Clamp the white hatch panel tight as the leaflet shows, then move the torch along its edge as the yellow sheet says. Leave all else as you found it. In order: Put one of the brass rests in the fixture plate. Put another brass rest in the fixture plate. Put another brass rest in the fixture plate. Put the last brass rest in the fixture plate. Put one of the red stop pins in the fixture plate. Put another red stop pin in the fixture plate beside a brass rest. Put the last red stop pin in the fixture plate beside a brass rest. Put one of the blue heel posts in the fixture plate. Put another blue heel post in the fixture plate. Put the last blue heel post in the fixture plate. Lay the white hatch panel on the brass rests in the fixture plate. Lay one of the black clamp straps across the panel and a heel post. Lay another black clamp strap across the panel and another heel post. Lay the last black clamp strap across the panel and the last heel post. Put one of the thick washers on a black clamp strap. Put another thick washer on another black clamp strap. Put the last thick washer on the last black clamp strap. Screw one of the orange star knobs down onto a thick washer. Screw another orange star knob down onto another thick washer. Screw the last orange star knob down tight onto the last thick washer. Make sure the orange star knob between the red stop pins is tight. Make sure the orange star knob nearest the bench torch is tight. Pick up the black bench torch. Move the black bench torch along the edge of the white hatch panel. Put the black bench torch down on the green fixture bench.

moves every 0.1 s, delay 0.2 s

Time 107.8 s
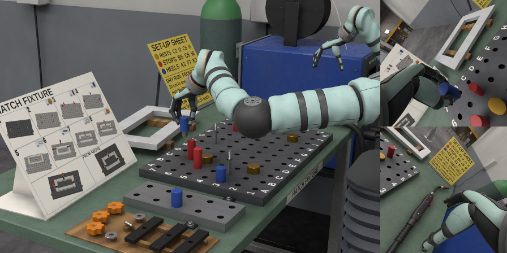C518 R623606750500600500418500557081t513490603i518589604m503590605e691616729 L499621643501600499577499437021t513477604i518443605m503445605e538592556

L515499548501513501500
L514502544501515501500
L512504537501516500500
L510509534501512500500
L510515535
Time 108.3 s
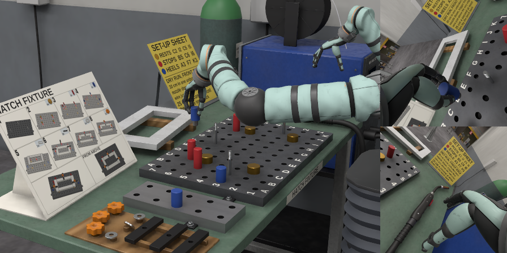C518 R623606750500600500418500557081t513490603i518589604m503590605e691616729 L506622668500600499561499421021t513477604i518443605m503445605e540593579

L510523532
L508530523501500501500
L505530512
L502522503
L500511498
